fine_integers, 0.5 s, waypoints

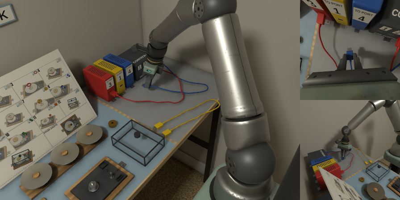R 561 -229 61, 23 10 -97, 36 -93 -1, 20. Base. Camera -43 452 725, 51 -58 -64, -78 -63 -5
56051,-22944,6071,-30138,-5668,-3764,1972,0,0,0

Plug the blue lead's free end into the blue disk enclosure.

61665,-22836,5534,-31121,-278,-4167,0,1,0,1
